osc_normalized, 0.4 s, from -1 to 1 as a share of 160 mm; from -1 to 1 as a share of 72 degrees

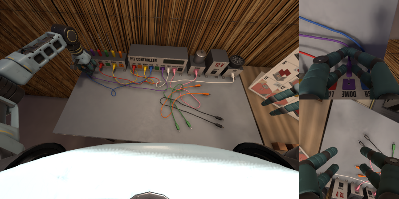R 260 -422 214, 0 0 -100, -30 96 0, 40, tips 18 -28 131, 19 28 131, -19 28 131, -19 -29 131. L 559 348 43, 0 1 -100, 11 99 1, 0, tips 18 3 130, 19 -5 133, -19 -10 130, -19 11 130. Base. Head 0 63. Camera 116 -1 543, 45 0 -89, 0 -100 0

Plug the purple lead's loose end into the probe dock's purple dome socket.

[0.000, 0.000, 0.000, 0.000, 0.000, 0.000, 0.28, 0.000, 0.000, 0.000, 0.000, 0.000, 0.000, 0.000, 0.000, 0.000, 0.000, 0.000, 0.000, 0.059, -0.017, -0.012, 0.000, -0.008, 0.008, 1.00, 0.000, 0.000, 0.000, 0.000, 0.000, 0.000, 0.000, 0.000, 0.000, 0.000, 0.000, 0.000, 0.000, 0.000, 0.000, 0.000, 0.000]
